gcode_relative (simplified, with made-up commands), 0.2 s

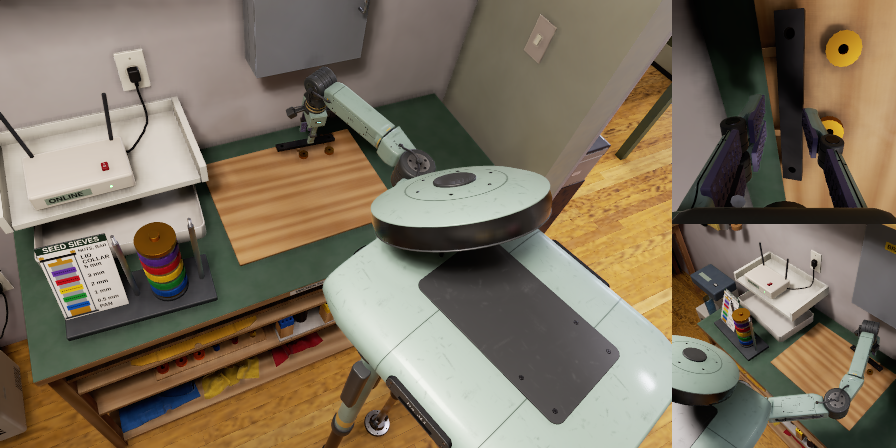R 830 -310 868, 22 -9 -97, -90 35 -24, 34. Base. Camera -50 462 1975, 40 -44 -80, -64 -76 11

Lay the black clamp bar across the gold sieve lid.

G91 G1 X1.1 Y7.5 Z-6.1 A0.0 B0.0 C2.1 S34.3
